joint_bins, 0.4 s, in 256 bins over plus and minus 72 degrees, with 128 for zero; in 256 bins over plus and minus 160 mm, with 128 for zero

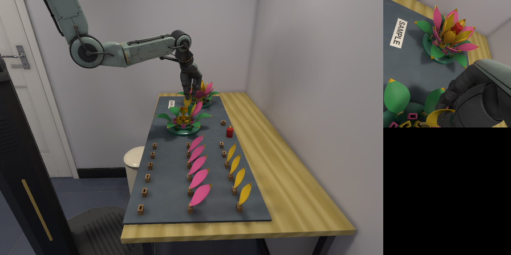R joints 12 6 93 11 -76 -37, 561 -54 157, -16 -15 -98, 90 38 -21, 0, tips 19 48 148, 31 63 150, 8 65 149, -13 51 68. Torso joints 840. Base. Camera -52 -815 509, 56 68 -47, 77 -64 0

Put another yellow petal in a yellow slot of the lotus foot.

128 128 126 128 130 127 1 127 126 129 128 128 128 128 128 128 128 128 129 128 128 128 128
